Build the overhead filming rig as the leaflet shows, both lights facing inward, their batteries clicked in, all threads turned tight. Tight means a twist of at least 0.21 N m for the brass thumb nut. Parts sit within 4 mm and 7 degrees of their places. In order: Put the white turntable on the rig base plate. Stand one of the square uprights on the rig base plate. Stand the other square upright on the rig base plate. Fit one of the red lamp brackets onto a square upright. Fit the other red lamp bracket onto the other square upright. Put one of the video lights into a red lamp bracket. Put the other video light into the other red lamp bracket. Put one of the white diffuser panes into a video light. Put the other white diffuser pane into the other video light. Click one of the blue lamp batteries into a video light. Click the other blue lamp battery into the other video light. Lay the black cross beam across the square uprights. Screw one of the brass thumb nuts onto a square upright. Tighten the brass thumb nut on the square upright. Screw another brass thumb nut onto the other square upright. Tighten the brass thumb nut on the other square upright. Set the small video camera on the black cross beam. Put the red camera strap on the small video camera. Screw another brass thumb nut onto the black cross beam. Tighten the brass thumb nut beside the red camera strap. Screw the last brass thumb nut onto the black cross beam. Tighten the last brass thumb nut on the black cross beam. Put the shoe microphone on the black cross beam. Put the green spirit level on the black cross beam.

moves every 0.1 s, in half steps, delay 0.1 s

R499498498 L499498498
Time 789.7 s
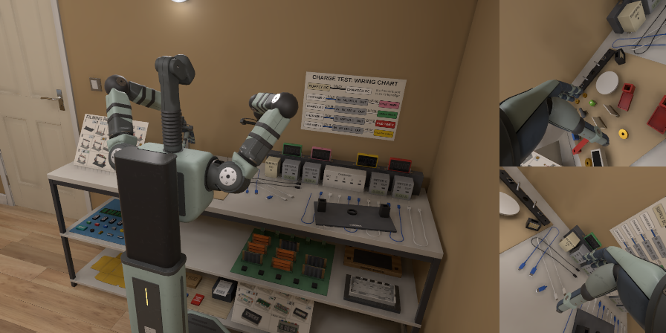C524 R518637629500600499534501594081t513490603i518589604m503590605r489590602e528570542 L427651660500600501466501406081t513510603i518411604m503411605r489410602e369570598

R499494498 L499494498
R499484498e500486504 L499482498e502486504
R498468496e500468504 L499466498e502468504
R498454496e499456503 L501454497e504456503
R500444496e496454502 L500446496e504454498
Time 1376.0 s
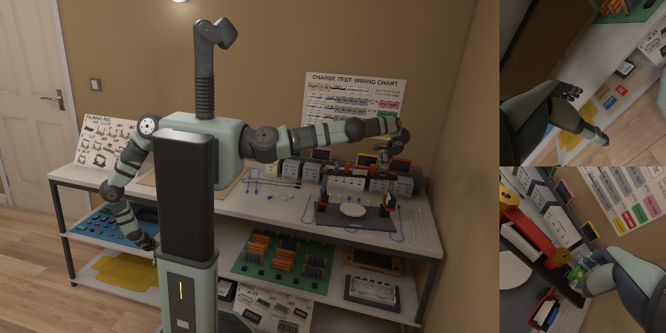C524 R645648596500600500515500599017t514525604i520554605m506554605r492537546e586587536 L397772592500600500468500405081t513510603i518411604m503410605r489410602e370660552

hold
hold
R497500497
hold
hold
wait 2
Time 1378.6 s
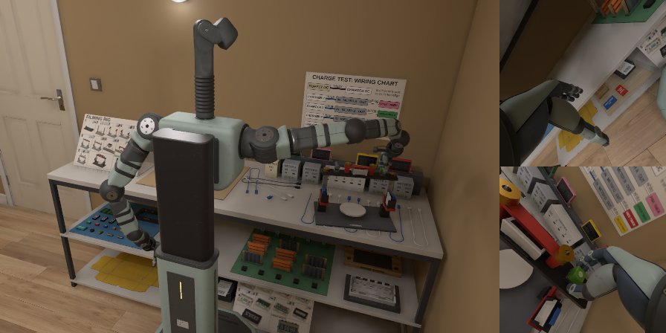C524 R645649596500600500515500599033t513517604i520563605m506563605r492534555e586588535 L397772592500600500468500405081t513510603i518411604m503410605r489410602e370660552

R492448467500518500500m500505500
R484454433500532500500e503512408
R478464405500544500500i500501500
R473480386500550500500
R470494387499550502500e487612410
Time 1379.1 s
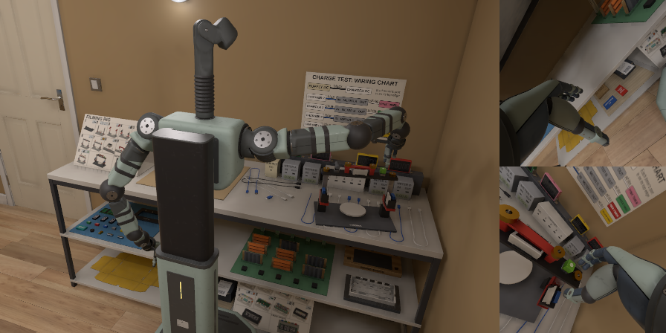C524 R643637583500600500537500593050t513508604i519570605m505570605r492534555e586589518 L397772592500600500468500405081t513510603i518411604m503410605r489410602e370660552

R477504409499540502500e482578437
R485504431497530501500e482532449
R487502447498524499500e484508455
R487502452500524500500e481504456
R488504443500526500500e479502455
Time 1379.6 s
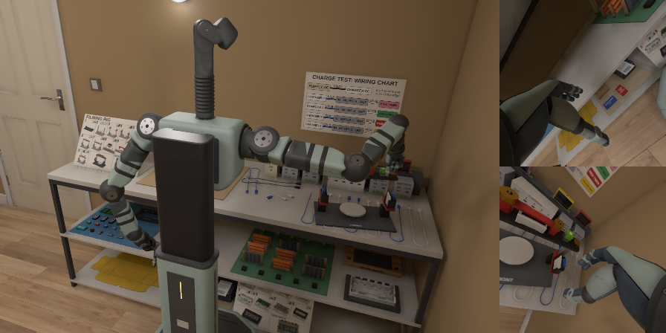C524 R638637561501600500565499576050t513508604i520571605m505570605r492534555e581607500 L397772592500600500468500405081t513510603i518411604m503410605r489410602e370660552

R484506418500538500500e465504436
R477512391499550502500e451502420
R472510378499554502500e440486413
R471508378500552500500e434470417
R472506383500546500500e429460424
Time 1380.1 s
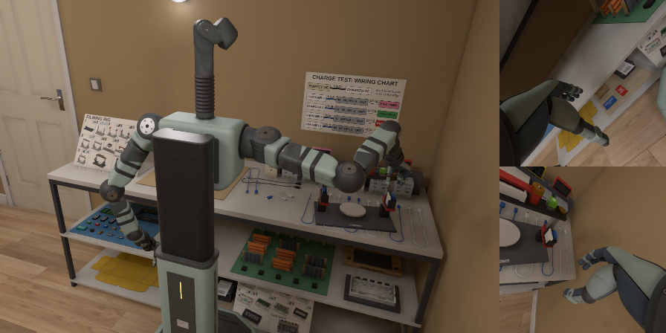C524 R633640538500600500589500546050t513508604i520571605m505570605r492534555e570606481 L397772592500600500468500405081t513510603i518411604m503410605r489410602e370660552

R474504393500536500500e431458435
R479502418500520500500e438462451
R483500446e456476469
R492498473e474490483
Re491498494
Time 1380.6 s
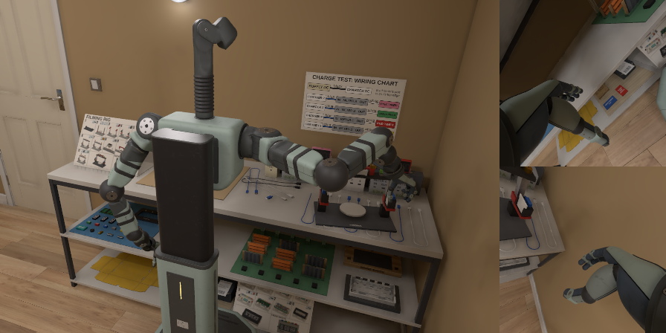C524 R627641513501600500598499521050t513508604i520571605m505570605r492534555e554597466 L397772592501600500468500405081t513510603i518411604m503410605r489410602e370660552

hold
hold
hold
hold
R498500504
hold
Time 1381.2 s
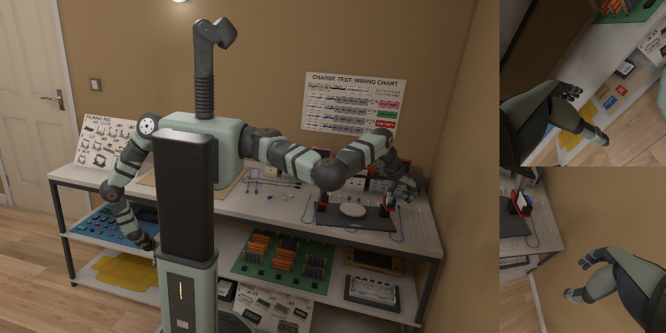C524 R627641512500600500598499522050t513508604i520571605m505570605r492534555e553597466 L397772592500600500468500405081t513510603i518411604m503410605r489410602e370660552

hold
hold
hold
hold
hold
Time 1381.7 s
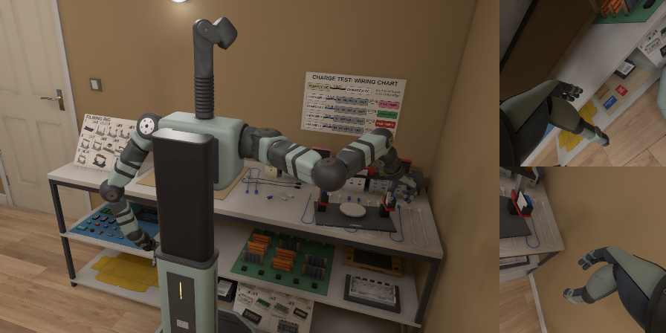C524 R627641512500600500598500522050t513508604i520571605m505570605r492534555e553597466 L397772592500600500468500405081t513510603i518411604m503410605r489410602e370660552

hold
hold
hold
hold
hold
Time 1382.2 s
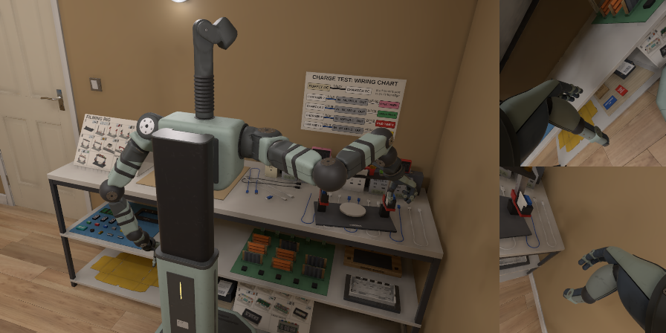C524 R627641512500600500598500522050t513508604i520571605m505570605r492534555e553597466 L397772592500600500468500405081t513510603i518411604m503410605r489410602e370660552

done
